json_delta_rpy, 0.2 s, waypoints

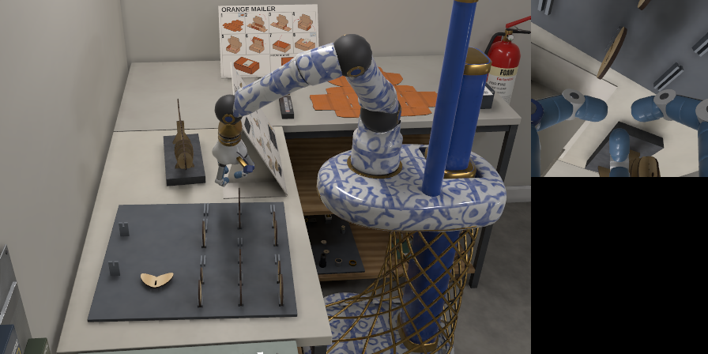R 484 57 121, 1 -28 -96, 100 0 1, 24, tips 0 -20 133, 17 10 133, -17 10 132. Base. Camera 518 1509 1030, -8 -84 -53, -100 9 1

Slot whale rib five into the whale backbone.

{"arm": {"position": {"x": -18.8, "y": 5.4, "z": -14.2}, "rotation": {"roll": 0.0, "pitch": 0.0, "yaw": -2.0}, "grip": 0.16, "thumb": {"thumb_x": 0.0, "thumb_y": 0.3, "thumb_z": 0.0}, "index": {"index_x": 0.0, "index_y": 0.1, "index_z": -0.1}, "middle": {"middle_x": 0.3, "middle_y": 0.2, "middle_z": 0.0}}}
